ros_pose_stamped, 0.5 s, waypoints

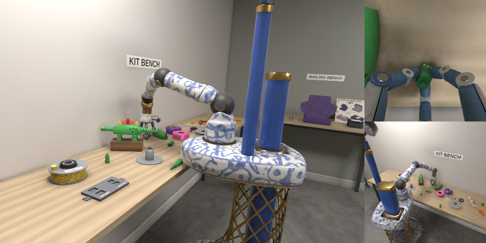R 543 -322 29, 0 -1 -100, 71 70 -1, 18, tips 0 -19 146, 15 8 146, -14 8 146. Base. Camera 30 1058 434, 19 -96 -20, -98 -21 6
pose: {position: {x: 0.5428, y: -0.3225, z: 0.0290}, orientation: {x: -0.385, y: -0.923, z: 0.004, w: 0.000}}
gripper: {position: 0.0183}
thumb: {thumb_x: 0.0000, thumb_y: -0.0186, thumb_z: 0.1458}
index: {index_x: 0.0149, index_y: 0.0084, index_z: 0.1457}
middle: {middle_x: -0.0136, middle_y: 0.0079, middle_z: 0.1458}
base: {forward: 0.0000, left: 0.0000, turn_left: 0.000}

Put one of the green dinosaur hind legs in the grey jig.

pose: {position: {x: 0.5253, y: -0.2871, z: 0.1200}, orientation: {x: -0.339, y: -0.941, z: 0.004, w: -0.002}}
gripper: {position: 0.0036}
thumb: {thumb_x: 0.0000, thumb_y: -0.0038, thumb_z: 0.1386}
index: {index_x: -0.0039, index_y: -0.0020, index_z: 0.1347}
middle: {middle_x: 0.0051, middle_y: -0.0036, middle_z: 0.1339}
